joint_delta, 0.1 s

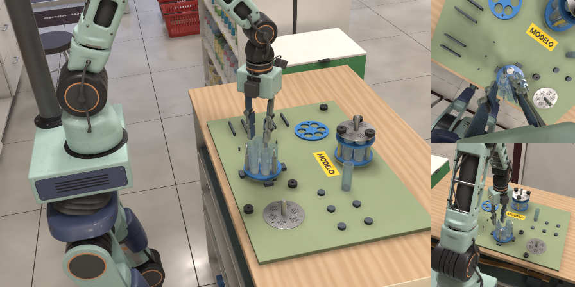R joints 2 22 5 120 -2 40 -44, 434 14 121, -2 0 -100, 74 -67 -2, 32. Torso joints 438. Base. Camera 148 -1032 832, 13 82 -56, 98 -20 -7

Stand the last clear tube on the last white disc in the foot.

R502490491478509532526500 B500500500
